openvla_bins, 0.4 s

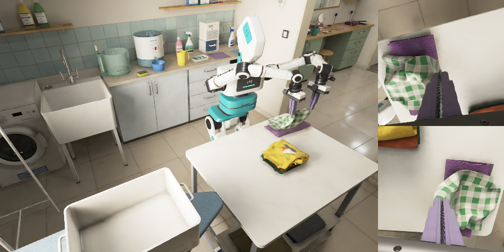R 665 -86 1419, 18 78 60, -38 -51 77, 3. L 818 -125 1472, -5 86 51, 38 49 -79, 5. Base. Camera 952, -3 -82 -57

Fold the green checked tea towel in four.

128 129 128 128 128 128 9 128 130 128 128 128 129 3 128 128 128
